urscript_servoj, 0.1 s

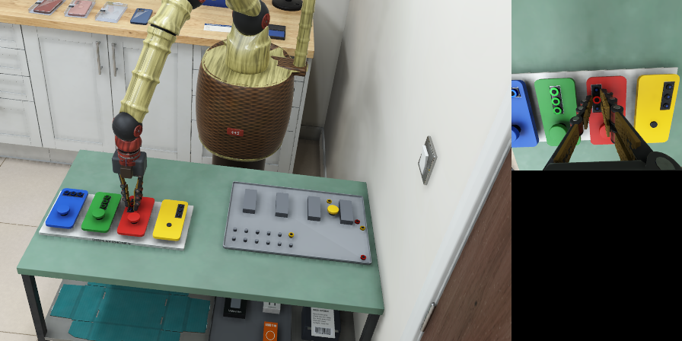R joints 23 40 33 72 0 35 -28, 629 -248 56, 0 0 -100, -8 100 0, 20. Torso joints 300. Base. Camera 1853 207 1220, -78 -6 -62, -14 99 9
servoj([0.3958, 0.6950, 0.5765, 1.2506, 0.0075, 0.6123, -0.4853])
rq_move(216)
set_torso([0.300])
set_base([0.000, 0.000, 0.0000])

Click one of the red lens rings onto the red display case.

servoj([0.3956, 0.6966, 0.5794, 1.2514, 0.0080, 0.6053, -0.4851])
rq_move(198)
set_base([0.000, 0.000, -0.0002])
